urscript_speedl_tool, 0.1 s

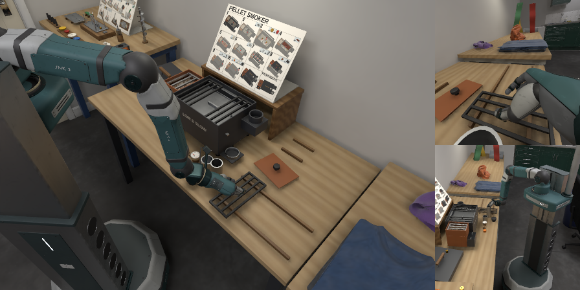R 81 848 641, 54 69 49, 67 0 -74, 25, tips 16 19 124, 15 75 125, 6 43 74. Base. Camera 1658, 1 70 71, 100 -1 0

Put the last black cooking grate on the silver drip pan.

speedl(in_tool([-0.043, 0.002, 0.047, 0.00, 0.00, 0.00]), a=5)
rq_move(189)
set_thumb([0.000, 0.000, 0.000])
set_index([0.000, 0.000, 0.000])
set_middle([0.000, 0.000, 0.000])
set_base([0.000, 0.000, 0.00])
